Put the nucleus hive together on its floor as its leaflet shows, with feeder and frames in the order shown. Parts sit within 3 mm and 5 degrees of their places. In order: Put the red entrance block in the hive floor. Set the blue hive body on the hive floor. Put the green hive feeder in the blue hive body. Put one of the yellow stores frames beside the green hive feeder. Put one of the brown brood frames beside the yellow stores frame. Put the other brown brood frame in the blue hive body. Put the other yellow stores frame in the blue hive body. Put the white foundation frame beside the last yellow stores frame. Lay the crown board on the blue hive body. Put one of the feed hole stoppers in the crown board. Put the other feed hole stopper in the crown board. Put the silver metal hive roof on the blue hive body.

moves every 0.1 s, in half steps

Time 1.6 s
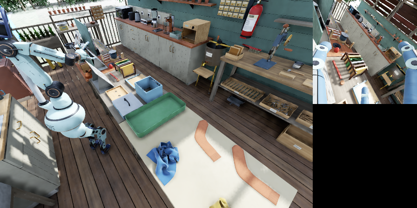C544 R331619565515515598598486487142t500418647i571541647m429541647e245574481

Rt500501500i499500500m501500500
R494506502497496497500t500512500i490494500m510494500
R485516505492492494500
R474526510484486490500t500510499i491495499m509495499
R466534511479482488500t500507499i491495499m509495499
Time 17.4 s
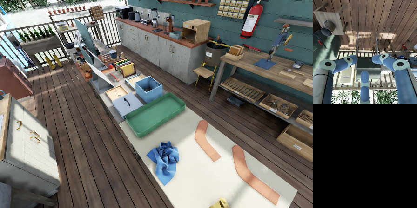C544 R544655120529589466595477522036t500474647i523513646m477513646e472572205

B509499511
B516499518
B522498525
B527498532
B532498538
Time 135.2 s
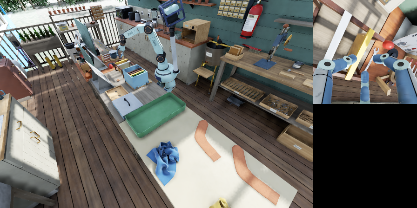C544 R369686685463593504444475579038t500472647i524514647m477513647e474601664

hold
hold
R500502500
R499510503498500494500
R496520506497500484500
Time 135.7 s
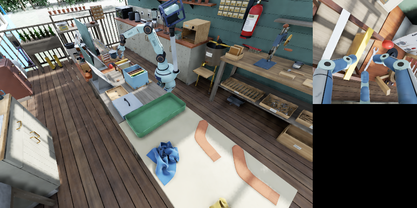C544 R369686686464593503444476579038t500472647i524514647m477513647e473602664

R492528509497500478500
R490536509498500473500
R492538509497500470500
R491540511497500470500
R491538511496500474500
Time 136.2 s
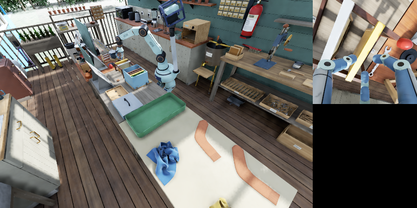C544 R368696688489599500440493579038t500472647i524514647m477513647e457609668

R494534508497500478500
R497532505498500486500
R496530501499500492500
R498528501
R500526500
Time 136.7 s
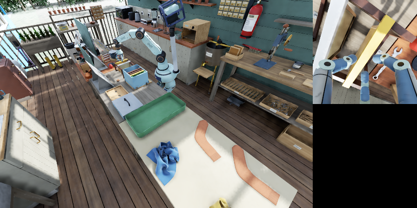C544 R367705690501600499440502580038t500472647i524514647m477513647e448616671

R500516500
hold
hold
Rt500506500i496498500m504498500
hold
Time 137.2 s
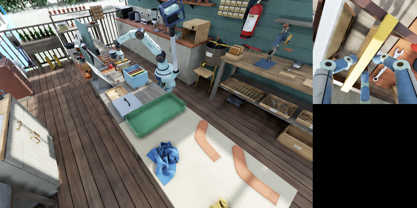C544 R367707690501600499440502580034t500475647i522513647m478513647e448616671

Rt500506500i496498500m504497500
Rt500500499i496497500m504497500
Rt500500499i496497500m504497500
Ri495497500m501500500
Ri495497500m499500500
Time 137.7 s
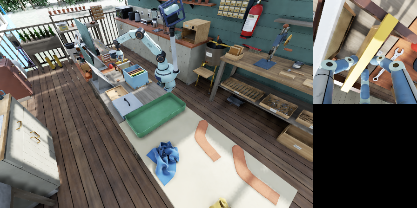C544 R367707690501600499440502580027t500476647i517510647m483510647e448616671

Ri495497500
Ri495496499
Ri494496499
Ri494495499
Ri494495499
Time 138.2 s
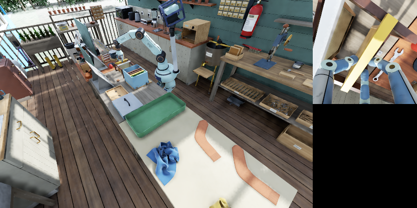C544 R367707690501600499440501580024t500475647i511509648m481510647e448616671

Ri494495499
Rt500504499i495495497m505498498
Rt500509497i490492493m511494495
Rt500514494i485488488m516491491
Rt500514494i487487489m512492493
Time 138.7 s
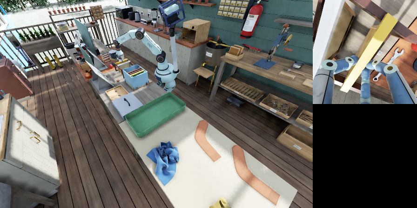C544 R367707690501600499440502580014t500476647i505508645m490508644e448616671

Rt500516493i491487492m507493496
Rt500515494i493487494m504493498
Rt500514494
Ri493486493m504492497
R500496500
